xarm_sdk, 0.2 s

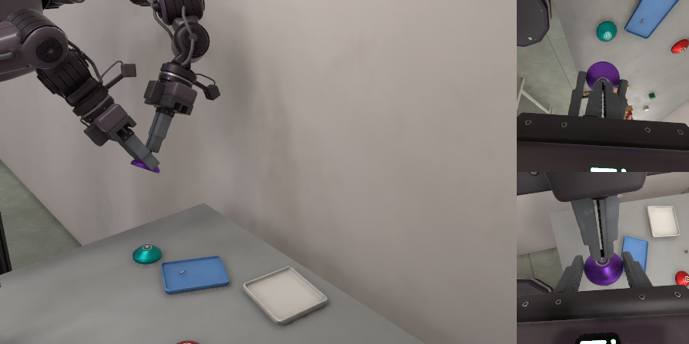R 478 -212 184, 59 17 -79, 57 -78 26, 54. L 488 -197 210, -24 -45 -86, 66 -72 20, 3. Camera 734 -952 514, -5 91 -41, 99 9 6
right.set_servo_cartesian([478.1, -212.0, 183.9, 161.9, -33.9, 46.7])
right.set_gripper_position(421)
left.set_servo_cartesian([487.9, -196.9, 209.6, 167.0, 28.0, 36.2])
left.set_gripper_position(22)

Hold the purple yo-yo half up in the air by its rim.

right.set_servo_cartesian([478.3, -211.7, 184.0, 161.8, -33.9, 46.7])
right.set_gripper_position(345)
left.set_servo_cartesian([486.8, -199.3, 204.7, 166.9, 27.9, 36.2])
left.set_gripper_position(2)
